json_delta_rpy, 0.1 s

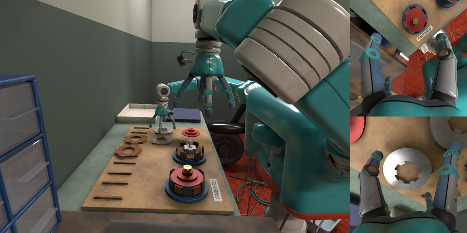R 495 -494 801, 0 0 -100, 99 -11 0, 126, tips 0 -70 123, 90 0 114, 0 70 124, -93 0 112. L 352 103 1092, 0 0 -100, 0 -100 0, 126, tips 0 73 123, 73 0 123, 0 -73 123, -73 0 123. Base. Camera 430 621 1223, -1 -95 -31, -100 0 2

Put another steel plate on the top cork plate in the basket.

{"right": {"position": {"x": -0.6, "y": 0.6, "z": -1.5}, "grip": 0.99, "thumb": {"thumb_x": 0.0, "thumb_y": 1.9, "thumb_z": 0.0}, "index": {"index_x": 1.3, "index_y": 0.0, "index_z": -1.6}, "middle": {"middle_x": 0.0, "middle_y": -1.5, "middle_z": -0.1}}}
